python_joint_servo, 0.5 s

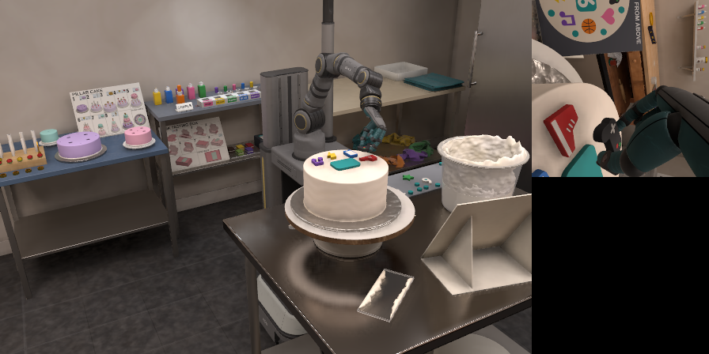R joints -18 19 -27 77 -16 44 -14, 595 -100 317, 4 -54 -84, 100 9 -1, 17, tips 12 19 104, 13 59 105, 5 37 55. Torso joints 593. Base. Camera 1787 -978 895, -83 37 -42, 43 90 -4
arm.servo_j([-0.309, 0.334, -0.464, 1.339, -0.277, 0.761, -0.238])
arm.gripper.move(0.017)
arm.move_thumb(0.012, 0.019, 0.104)
arm.move_index(0.013, 0.059, 0.105)
arm.move_middle(0.005, 0.037, 0.055)
torso.move(0.593)
base.move(0.000, 0.000, 0.000)

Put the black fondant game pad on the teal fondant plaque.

arm.servo_j([-0.028, 0.705, -0.386, 0.881, -0.067, 0.803, -0.393])
arm.gripper.move(0.002)
arm.move_thumb(0.013, 0.026, 0.103)
arm.move_index(0.013, 0.052, 0.104)
